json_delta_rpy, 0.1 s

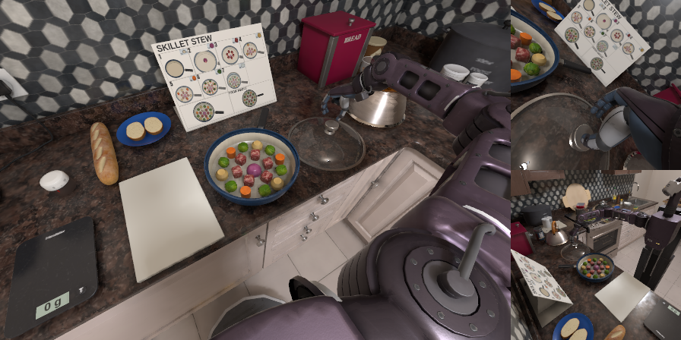R 468 -525 131, 0 1 -100, 99 16 0, 36, tips 13 15 104, 20 64 105, 5 64 105, -8 34 55, -18 33 50. Base. Camera 116 -41 535, 54 -30 -79, -50 -87 0

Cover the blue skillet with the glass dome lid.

{"arm": {"position": {"x": -2.0, "y": -6.6, "z": -3.2}}}
